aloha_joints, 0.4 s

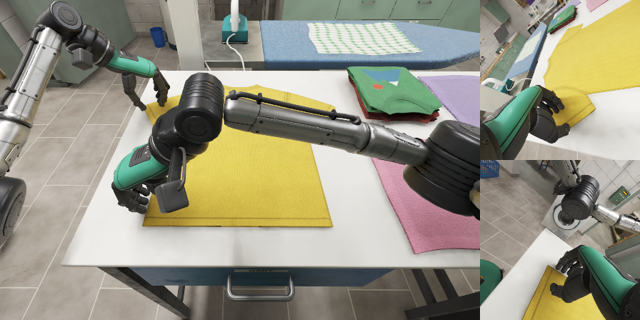R joints 77 17 -76 111 74 -67 0, 337 147 929, -1 0 -100, 1 100 0, 30, tips 15 25 125, 21 69 125, 4 70 125, -12 70 122, -28 72 109. L joints 62 27 -22 66 66 -90 -49, 626 223 931, 0 0 -100, -46 89 1, 30, tips 15 -25 124, 21 -69 125, 4 -69 126, -12 -70 122, -28 -72 109. Torso joints 235. Base. Head 0 42. Camera 141 0 1282, 65 0 -76, 0 -100 0
[1.090, 0.473, -0.385, 1.146, 1.155, -1.569, -0.859, 0.31, 0.015, -0.025, 0.124, 0.021, -0.069, 0.125, 0.004, -0.069, 0.126, -0.012, -0.070, 0.122, -0.028, -0.072, 0.109, 1.344, 0.294, -1.333, 1.934, 1.285, -1.162, 0.007, 0.31, 0.015, 0.025, 0.125, 0.021, 0.069, 0.125, 0.004, 0.070, 0.125, -0.012, 0.070, 0.122, -0.028, 0.072, 0.109, 0.235, 0.000, 0.000, 0.000, -0.002, 0.734]

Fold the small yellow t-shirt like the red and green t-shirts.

[1.074, 0.467, -0.389, 1.134, 1.149, -1.545, -0.875, 0.31, 0.015, -0.024, 0.124, 0.021, -0.069, 0.125, 0.004, -0.069, 0.126, -0.012, -0.070, 0.122, -0.028, -0.072, 0.109, 1.323, 0.304, -1.349, 1.934, 1.265, -1.144, -0.002, 0.31, 0.015, 0.024, 0.125, 0.021, 0.069, 0.125, 0.004, 0.070, 0.125, -0.012, 0.070, 0.122, -0.028, 0.072, 0.109, 0.235, 0.000, 0.000, 0.000, -0.003, 0.734]
